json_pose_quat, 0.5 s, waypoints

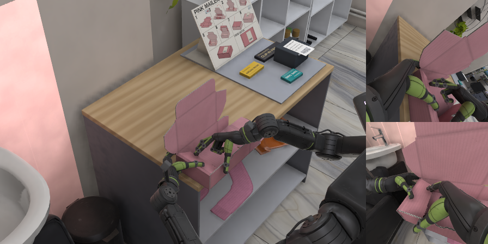R 517 95 56, -1 70 -72, 99 9 7, 96, tips 17 -17 122, 24 105 125, 7 108 125, -10 41 66, -22 39 59. L 575 138 69, -8 -99 -13, -99 6 15, 96, tips 13 14 121, 24 -103 125, 6 -107 126, -10 -40 66, -21 -39 60. Base. Camera -188 911 1175, 54 -53 -66, -71 -71 -1
{"right": {"position": [0.517, 0.095, 0.056], "rotation": [0.255, -0.616, -0.693, -0.276], "gripper": 0.096, "thumb": [0.017, -0.017, 0.122], "index": [0.024, 0.105, 0.125], "middle": [0.007, 0.108, 0.125], "ring": [-0.010, 0.041, 0.066], "little": [-0.022, 0.039, 0.059]}, "left": {"position": [0.575, 0.138, 0.069], "rotation": [0.516, 0.550, -0.514, 0.409], "gripper": 0.096, "thumb": [0.013, 0.014, 0.121], "index": [0.024, -0.103, 0.125], "middle": [0.006, -0.107, 0.126], "ring": [-0.010, -0.040, 0.066], "little": [-0.021, -0.039, 0.060]}, "base": [0.000, 0.000, 0.000]}

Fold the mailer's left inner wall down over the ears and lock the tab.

{"right": {"position": [0.515, 0.124, 0.032], "rotation": [0.305, -0.616, -0.673, -0.274], "thumb": [0.013, -0.007, 0.125], "index": [0.024, 0.106, 0.125], "middle": [0.006, 0.105, 0.126], "little": [-0.021, 0.039, 0.059]}, "left": {"position": [0.574, 0.137, 0.070], "rotation": [0.520, 0.553, -0.512, 0.402], "thumb": [-0.002, 0.013, 0.118], "index": [0.024, -0.099, 0.126], "little": [-0.022, -0.039, 0.059]}}
